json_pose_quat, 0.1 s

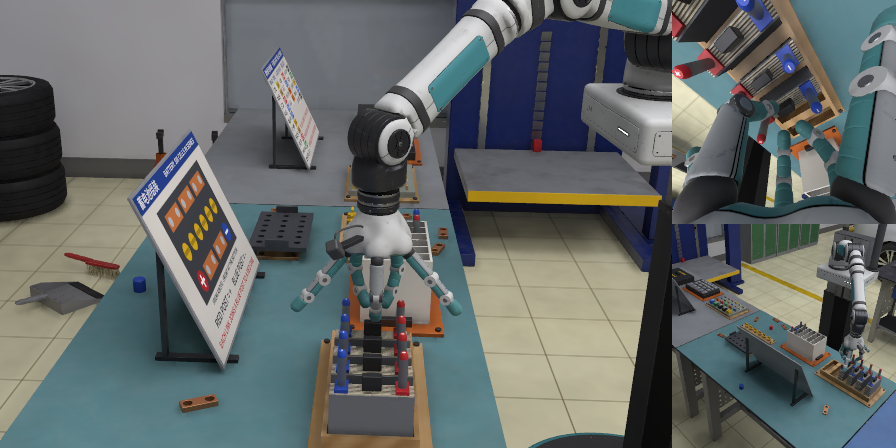R 619 426 148, 0 0 -100, -8 -100 0, 30, tips 0 -23 147, 112 -36 130, 14 19 146, -14 19 146, -113 -37 129. Base. Camera 729 1550 684, -4 -94 -34, -100 4 1
{"arm": {"position": [0.619, 0.426, 0.148], "rotation": [0.002, 0.999, -0.042, 0.000], "gripper": 0.030, "thumb": [0.000, -0.023, 0.147], "index": [0.112, -0.036, 0.130], "middle": [0.014, 0.019, 0.146], "ring": [-0.014, 0.019, 0.146], "little": [-0.113, -0.037, 0.129]}, "base": [0.000, 0.000, 0.000]}

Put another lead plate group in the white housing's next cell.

{"arm": {"position": [0.620, 0.426, 0.140], "rotation": [0.001, 0.999, -0.041, 0.000], "gripper": 0.028, "thumb": [0.000, -0.021, 0.147], "index": [0.113, -0.037, 0.129], "middle": [0.013, 0.018, 0.147], "ring": [-0.013, 0.018, 0.147]}}
